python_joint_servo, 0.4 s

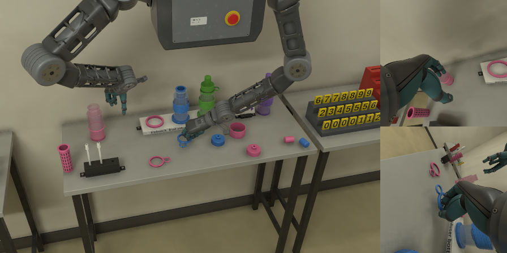R joints -11 25 -64 77 -28 0 -6, 161 -3 40, 44 13 -89, -6 99 11, 3, tips 14 36 124, 24 54 125, 6 54 124, -10 43 56. L joints -41 55 -32 128 -30 -65 100, 206 294 220, 0 0 -100, -90 -44 0, 62, tips 15 -8 124, 24 -86 126, 6 -85 125, -10 -40 66. Torso joints 739. Base. Camera -1210 346 1213, 76 -19 -62, -23 -97 1
right.servo_j([-0.188, 0.432, -1.121, 1.340, -0.497, -0.004, -0.103])
right.gripper.move(0.003)
right.move_thumb(0.014, 0.036, 0.124)
right.move_index(0.024, 0.054, 0.125)
right.move_middle(0.006, 0.054, 0.124)
right.move_ring(-0.010, 0.043, 0.056)
left.servo_j([-0.718, 0.967, -0.557, 2.227, -0.523, -1.128, 1.752])
left.gripper.move(0.062)
left.move_thumb(0.015, -0.008, 0.124)
left.move_index(0.024, -0.086, 0.126)
left.move_middle(0.006, -0.085, 0.125)
left.move_ring(-0.010, -0.040, 0.066)
torso.move(0.739)
base.move(0.000, 0.000, 0.000)

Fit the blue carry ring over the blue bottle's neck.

right.servo_j([-0.001, 0.417, -1.339, 1.276, -0.352, -0.037, 0.017])
right.gripper.move(0.000)
right.move_thumb(0.014, 0.048, 0.120)
right.move_index(0.023, 0.050, 0.124)
right.move_middle(0.006, 0.047, 0.121)
left.servo_j([-0.717, 0.967, -0.557, 2.227, -0.522, -1.128, 1.752])
left.move_thumb(0.016, -0.008, 0.125)
left.move_middle(0.006, -0.086, 0.125)
left.move_ring(-0.010, -0.041, 0.066)
